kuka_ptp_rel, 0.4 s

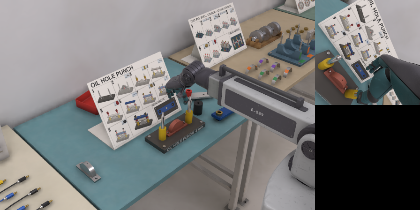R joints 9 88 36 -14 -48 -9, 670 -137 1002, 0 -34 -94, 100 -1 1, 62, tips 15 9 122, 21 86 123, 4 86 123, -12 86 120, -28 87 105. Torso joints 714. Base. Camera -96 909 1858, 53 -63 -57, -77 -64 0

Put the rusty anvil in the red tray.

PTP_REL {A1 -1.52, A2 -6.13, A3 -0.5, A4 -4.38, A5 6.31, A6 1.48}
GRIP(63.2)
